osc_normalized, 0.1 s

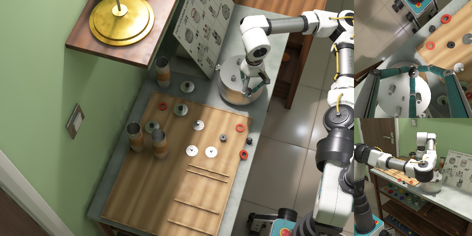R 374 -381 137, 0 0 -100, 95 30 0, 23, tips 0 -17 200, 16 10 200, -17 8 200. Base. Camera 287 607 1747, 17 -44 -88, -96 -29 -4

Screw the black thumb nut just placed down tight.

[0.000, 0.000, 0.000, 0.000, 0.000, 0.000, 0.93, 0.000, 0.000, 0.000, 0.000, 0.000, 0.000, 0.000, 0.000, 0.000, 0.000, 0.000, 0.000]
